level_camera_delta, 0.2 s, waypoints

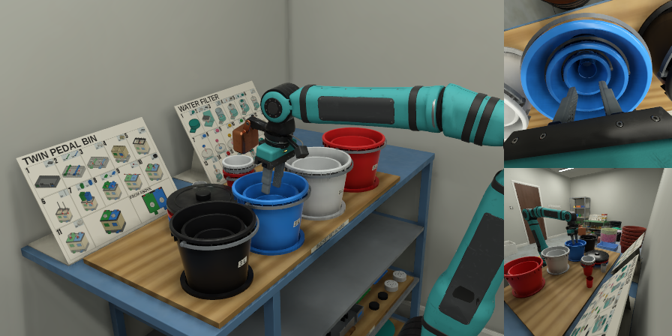R 27 551 1253, -14 98 10, -60 0 -80, 38. Camera 722, -2 37 93, 100 4 0

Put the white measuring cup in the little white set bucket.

R488462514500494499500
